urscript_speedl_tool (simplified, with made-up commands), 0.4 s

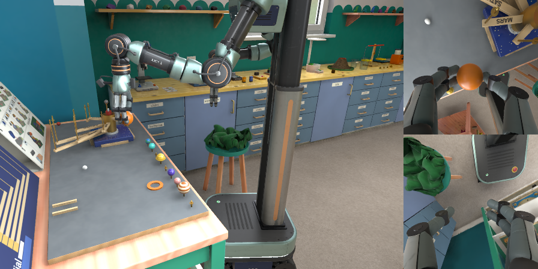R 70 430 1472, 0 100 4, -10 4 -99, 60, tips 0 -39 146, 12 38 146, -12 38 146. L -259 324 918, 0 100 0, 7 0 100, 40, tips 0 29 145, 12 -28 146, -12 -29 146. Base. Camera 477, 0 39 92, 100 -1 0

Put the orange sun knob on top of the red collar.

right: speedl(in_tool([0.000, -0.001, 0.000, 0.00, 0.00, 0.00]), a=5)
right: rq_move(134)
right: set_thumb([0.000, 0.000, 0.000])
right: set_index([0.000, 0.000, 0.000])
right: set_middle([0.000, 0.000, 0.000])
left: speedl(in_tool([0.138, 0.153, -0.096, 0.00, 0.00, 0.00]), a=5)
left: rq_move(204)
left: set_thumb([0.000, 0.000, 0.000])
left: set_index([0.000, -0.002, 0.001])
left: set_middle([0.000, -0.002, 0.001])
set_base([0.000, 0.000, 0.000])
